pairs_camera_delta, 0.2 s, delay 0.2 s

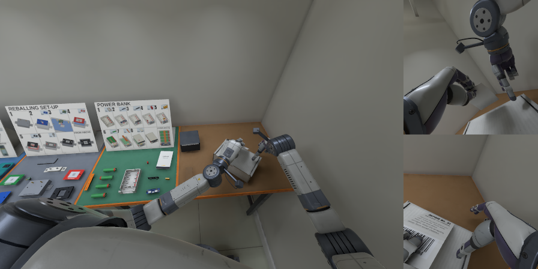R 302 92 724, -25 59 77, 60 -52 60, 96, tips 15 -13 123, 24 105 125, 6 106 125, -10 40 66, -22 39 60. L 191 58 666, 52 -11 85, -33 89 32, 0, tips 15 -43 124, 23 -54 125, 7 -53 126, -10 -43 56, -22 -42 50. Base. Camera 691, 0 -69 -72

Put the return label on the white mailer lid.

R: position x=+0 y=+0 z=+0 thumb thumb_x=+0 thumb_y=+0 thumb_z=+0 index index_x=+0 index_y=+1 index_z=+0 middle middle_x=+0 middle_y=+0 middle_z=+0 ring ring_x=+0 ring_y=+0 ring_z=+0 little little_x=+0 little_y=+0 little_z=+0 | L: position x=+1 y=+9 z=+10 rotation rx=+0.5 ry=+0.0 rz=+0.7 thumb thumb_x=+3 thumb_y=-18 thumb_z=-8 index index_x=-2 index_y=+9 index_z=-4 middle middle_x=-1 middle_y=+11 middle_z=-6 ring ring_x=+0 ring_y=+1 ring_z=+0 little little_x=+1 little_y=+0 little_z=+0 | base forward=+0 left=+0 turn_left=+0.0
